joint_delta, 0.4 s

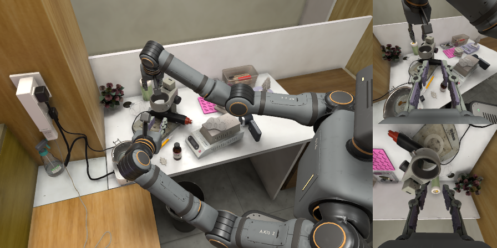R joints 80 -8 39 -24 -104 53, 725 -219 243, 27 -34 -90, 81 58 3, 38. L joints 46 -5 87 65 -95 134, 605 -23 271, 18 -93 -32, -98 -19 2, 30. Torso joints 518. Camera 313 477 899, 24 -62 -74, -94 -35 0

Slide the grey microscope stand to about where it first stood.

R461477478466545533500 L501503497507496498500
